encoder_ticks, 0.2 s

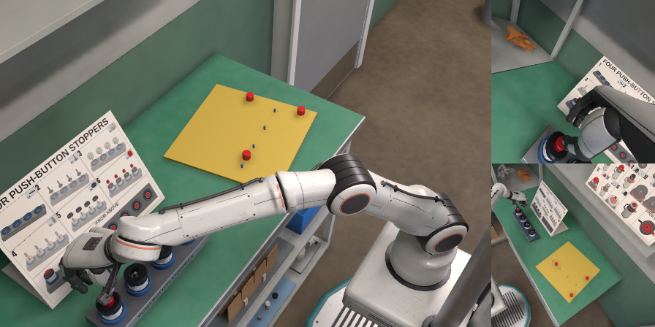R joints -50 43 55 -47 63 34, 632 576 120, 4 1 -100, 98 19 4, 30, tips 22 41 177, 34 92 178, 9 92 178, -14 57 94, -30 55 85. Torso joints 373. Base. Camera 15 884 1201, 38 -56 -74, -83 -56 0
1474,2538,2673,1514,2761,2439,30,22,41,177,34,92,178,9,92,178,-14,57,94,-30,55,85,373,0,0,2048

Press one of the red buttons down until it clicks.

1473,2541,2681,1511,2751,2450,30,22,41,177,34,92,178,9,92,178,-14,57,94,-29,55,85,373,0,0,2048
